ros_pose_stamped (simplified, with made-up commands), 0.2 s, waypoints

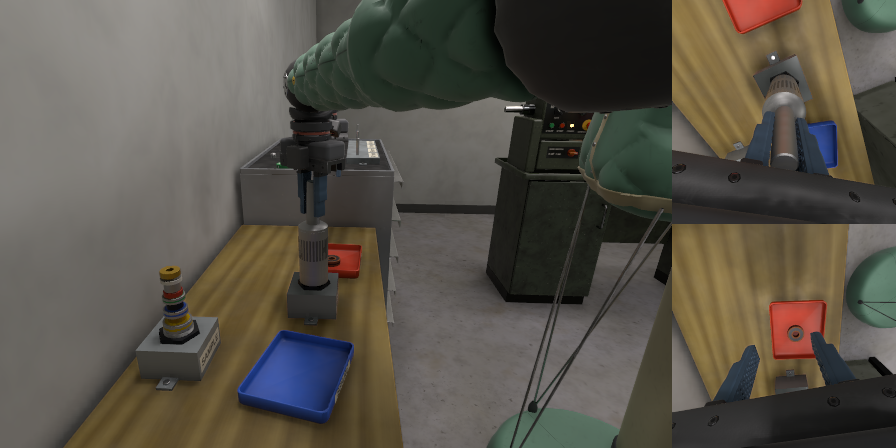R 739 97 212, 0 0 -100, -91 -41 0, 58. L 665 342 202, 0 1 -100, -94 34 0, 22. Camera 402 959 414, 31 -89 -34, -94 -34 1
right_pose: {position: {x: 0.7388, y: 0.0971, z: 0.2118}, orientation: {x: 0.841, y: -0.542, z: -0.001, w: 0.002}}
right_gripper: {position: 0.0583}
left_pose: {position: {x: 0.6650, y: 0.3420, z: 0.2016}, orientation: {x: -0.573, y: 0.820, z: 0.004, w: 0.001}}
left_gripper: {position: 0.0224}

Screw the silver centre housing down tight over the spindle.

right_pose: {position: {x: 0.7388, y: 0.0969, z: 0.2120}, orientation: {x: 0.841, y: -0.542, z: -0.001, w: 0.001}}
left_pose: {position: {x: 0.6652, y: 0.3406, z: 0.2018}, orientation: {x: -0.352, y: 0.936, z: -0.001, w: 0.001}}
left_gripper: {position: 0.0004}
